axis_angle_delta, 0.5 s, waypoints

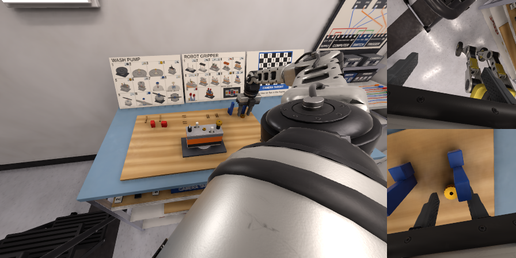R 243 -705 42, -1 0 -100, -68 -73 1, 45. L 288 365 388, 0 0 -100, 0 -100 0, 110. Base. Head -51 45. Camera 92 -63 503, 45 -55 -70, -77 -63 0

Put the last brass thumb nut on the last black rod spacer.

right position: 0.1 0.0 -1.3; rotation: -0.26 -0.94 -0.22 0.1
left position: 0.0 0.0 0.0
